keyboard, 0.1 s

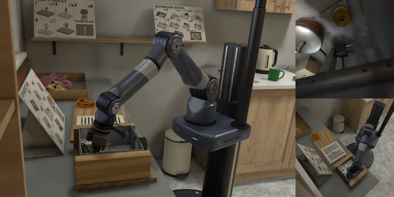R -167 544 923, -23 97 -3, 10 -1 -99, 40. Base. Camera 593, 2 31 95, 100 -6 0

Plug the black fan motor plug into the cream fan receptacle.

> d2 r1 e3 l3 x3
